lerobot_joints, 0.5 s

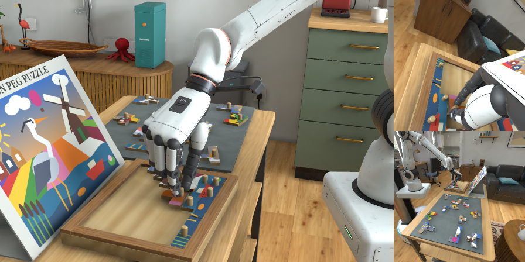R joints 6 3 125 38 46 -103, 538 74 822, 0 0 -100, 66 75 0, 0, tips 21 51 177, 23 80 179, 9 63 95, -14 58 85, -31 57 77. Torso joints 364. Base. Camera 555 983 1301, -5 -93 -37, -100 4 3
{"j1.pos": 5.9, "j2.pos": 3.2, "j3.pos": 124.8, "j4.pos": 38.1, "j5.pos": 46.4, "j6.pos": -102.6, "grip.pos": 0, "thumb_x.pos": 21.4, "thumb_y.pos": 51.4, "thumb_z.pos": 176.9, "index_x.pos": 22.6, "index_y.pos": 80.1, "index_z.pos": 178.9, "middle_x.pos": 9.2, "middle_y.pos": 62.5, "middle_z.pos": 95.5, "ring_x.pos": -14.0, "ring_y.pos": 57.9, "ring_z.pos": 85.1, "little_x.pos": -30.6, "little_y.pos": 57.4, "little_z.pos": 77.1, "t1.pos": 363.8, "forward.pos": 0.0, "left.pos": 0.0, "turn_left.pos": 0.0}

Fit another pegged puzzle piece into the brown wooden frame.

{"j1.pos": 5.9, "j2.pos": 3.4, "j3.pos": 125.4, "j4.pos": 39.1, "j5.pos": 45.7, "j6.pos": -103.5, "grip.pos": 0, "thumb_x.pos": 21.7, "thumb_y.pos": 58.7, "thumb_z.pos": 175.1, "index_x.pos": 23.5, "index_y.pos": 72.8, "index_z.pos": 176.9, "middle_x.pos": 9.1, "middle_y.pos": 62.3, "middle_z.pos": 96.0, "ring_x.pos": -14.2, "ring_y.pos": 58.1, "ring_z.pos": 85.4, "little_x.pos": -30.0, "little_y.pos": 57.4, "little_z.pos": 77.1, "t1.pos": 363.8, "forward.pos": 0.0, "left.pos": 0.0, "turn_left.pos": 0.0}
